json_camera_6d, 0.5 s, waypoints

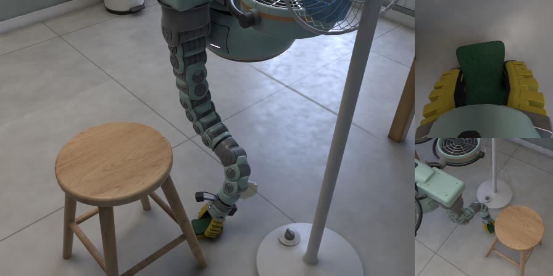R -2 287 1477, -49 74 46, -28 -63 72, 51. Camera 1204, -1 -76 -65
{"arm": {"position": [-0.002, 0.287, 1.477], "rotation": [-0.828, -0.224, -0.514, -0.279, -0.630, 0.724], "gripper": 0.051}}

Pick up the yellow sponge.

{"arm": {"position": [0.000, 0.276, 1.477], "rotation": [-0.788, -0.154, -0.596, -0.405, -0.600, 0.690], "gripper": 0.048}}
